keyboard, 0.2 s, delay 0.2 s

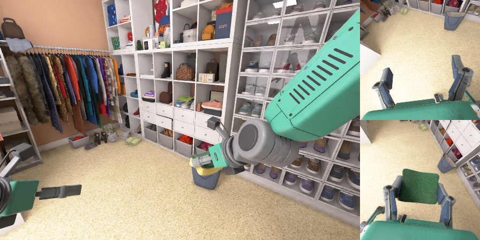R 83 269 387, -31 64 70, 91 0 41, 71. L -316 290 284, -5 65 76, 100 0 7, 116. Base. Head -14 20. Camera 420, 0 35 94, 100 0 0

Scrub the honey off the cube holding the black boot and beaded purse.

R> x1 B 30 -2 -1.6
